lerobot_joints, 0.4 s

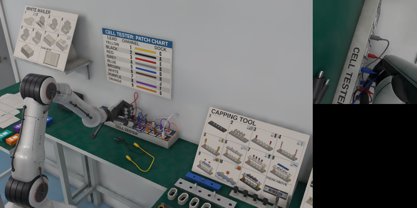R joints 3 20 119 50 -38 -90, 733 -166 66, 38 -81 -45, 91 42 0, 0, tips 24 51 153, 26 79 156, 9 64 89, -15 60 80, -31 59 73. Torso joints 380. Base. Camera -620 -691 983, 83 26 -49, 29 -96 -1
{"j1.pos": 2.9, "j2.pos": 20.3, "j3.pos": 118.7, "j4.pos": 49.7, "j5.pos": -38.4, "j6.pos": -89.8, "grip.pos": 0, "thumb_x.pos": 24.3, "thumb_y.pos": 51.5, "thumb_z.pos": 153.2, "index_x.pos": 26.0, "index_y.pos": 79.2, "index_z.pos": 156.0, "middle_x.pos": 9.0, "middle_y.pos": 64.1, "middle_z.pos": 89.4, "ring_x.pos": -14.5, "ring_y.pos": 60.1, "ring_z.pos": 80.0, "little_x.pos": -30.9, "little_y.pos": 59.0, "little_z.pos": 72.7, "t1.pos": 380.0, "forward.pos": 0.0, "left.pos": 0.0, "turn_left.pos": 0.0}

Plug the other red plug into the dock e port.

{"j1.pos": 2.7, "j2.pos": 20.8, "j3.pos": 118.9, "j4.pos": 49.5, "j5.pos": -39.2, "j6.pos": -89.0, "grip.pos": 0, "thumb_x.pos": 25.7, "thumb_y.pos": 60.8, "thumb_z.pos": 149.4, "index_x.pos": 27.6, "index_y.pos": 69.3, "index_z.pos": 151.0, "middle_x.pos": 9.0, "middle_y.pos": 64.2, "middle_z.pos": 89.5, "ring_x.pos": -14.5, "ring_y.pos": 59.8, "ring_z.pos": 79.9, "little_x.pos": -30.0, "little_y.pos": 58.7, "little_z.pos": 73.3, "t1.pos": 379.9, "forward.pos": 0.0, "left.pos": 0.0, "turn_left.pos": 0.0}
